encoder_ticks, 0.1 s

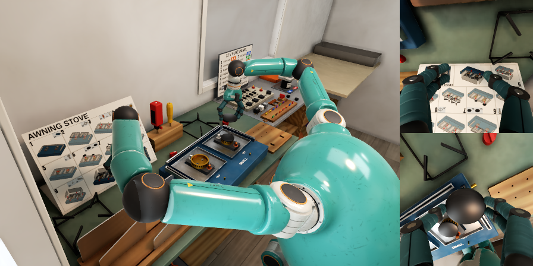R joints 133 86 -91 106 -72 89 -11, 501 -287 145, 1 0 -100, -54 -84 0, 68, tips 0 -45 146, 12 39 146, -12 40 146. L joints 130 79 -91 92 -80 74 119, 620 264 153, 29 -9 -95, 22 97 -2, 63, tips 0 41 146, 12 -39 147, -12 -39 147. Torso joints 348. Base. Camera 47 699 752, 44 -71 -55, -83 -56 5
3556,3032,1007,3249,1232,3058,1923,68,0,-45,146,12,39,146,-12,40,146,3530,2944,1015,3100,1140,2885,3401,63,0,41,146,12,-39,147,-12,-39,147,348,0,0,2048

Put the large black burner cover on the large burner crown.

3573,2963,1016,3274,1246,3045,2019,53,0,-31,145,12,29,145,-12,27,145,3531,2945,1016,3100,1140,2887,3402,64,0,41,146,12,-40,147,-12,-40,147,347,0,0,2048
